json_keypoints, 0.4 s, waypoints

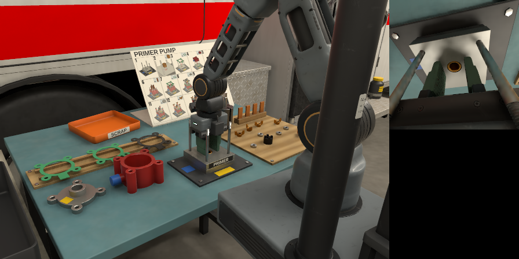R 401 81 46, 0 0 -100, 12 -99 0, 35. Base. Camera -316 539 466, 80 -46 -39, -49 -87 1
{"arm": {"points": [400.7, 81.4, 166.4, 397.5, 108.6, 46.4, 404.1, 54.3, 46.3]}, "base": [0.0, 0.0, 0.000]}

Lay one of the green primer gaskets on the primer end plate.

{"arm": {"points": [404.6, 90.9, 247.4, 401.4, 118.4, 127.5, 408.1, 64.0, 127.4]}}
